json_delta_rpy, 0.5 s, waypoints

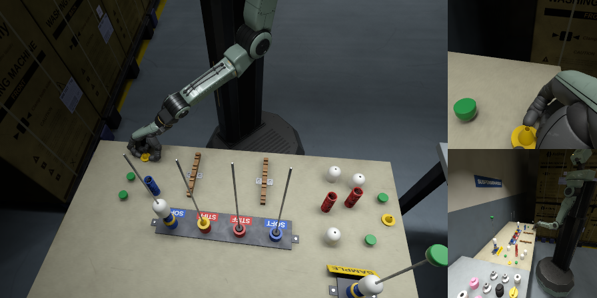R 35 -582 -1, 29 -41 -87, -81 -58 0, 17, tips 23 30 129, 23 80 130, 8 52 87, -13 49 77. Base. Camera 712 -630 888, -48 28 -83, 60 79 -8

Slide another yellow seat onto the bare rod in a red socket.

{"arm": {"position": {"x": 22.8, "y": 6.4, "z": 43.2}, "rotation": {"roll": 0.0, "pitch": 0.0, "yaw": 1.9}, "grip": 0.02, "thumb": {"thumb_x": 0.1, "thumb_y": 9.2, "thumb_z": -2.7}, "index": {"index_x": 1.0, "index_y": -9.0, "index_z": -3.0}, "middle": {"middle_x": 0.0, "middle_y": 0.1, "middle_z": -7.7}, "ring": {"ring_x": 0.0, "ring_y": 1.0, "ring_z": -6.2}}, "base": {"forward": 0.2, "left": 0.0, "turn_left": 0.0}}
